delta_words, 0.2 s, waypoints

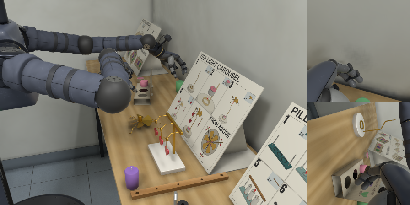R -103 449 1143, 57 78 25, -40 0 92, 60, tips 15 9 124, 24 84 126, 6 84 125, -10 40 66, -21 39 60. L 117 477 1381, 39 87 -31, -61 0 -79, 61, tips 15 -9 124, 24 -84 125, 6 -85 125, -10 -40 66, -21 -39 60. Base. Camera 1355, -1 42 91, 100 2 0

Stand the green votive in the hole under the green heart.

R left 3 near 53 ccw 4 tipleft 1 open 1t500499500i500500500m500500500l500500500 L right 0 close 1t500500501i500500500m500500500r500500500l501500500 B500500500
